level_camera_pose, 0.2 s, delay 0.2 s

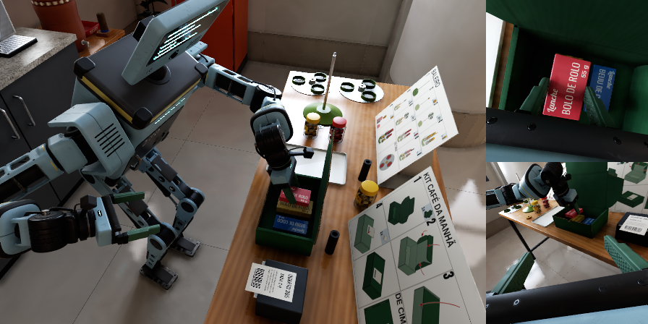R -230 650 513, 84 27 47, 49 -3 -87, 110. L 162 776 691, 40 91 -10, -28 1 -96, 54. Base. Camera 856, 0 68 73, 100 -1 0
R442662378584527547549497413110 L540694423540591490472501404054 B500500500

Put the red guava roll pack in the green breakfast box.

L542702423541591491474502403066
